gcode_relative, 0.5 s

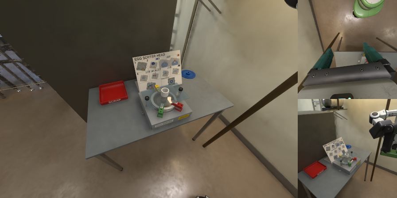R 292 -432 1311, 0 0 -100, 0 100 0, 94. Base. Camera 509 154 1444, 57 -35 -75, -52 -85 0

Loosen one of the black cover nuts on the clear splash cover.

G91 G1 X0.6 Y-0.6 Z-0.3
M100 (base) 57.2 -80.1 0.0
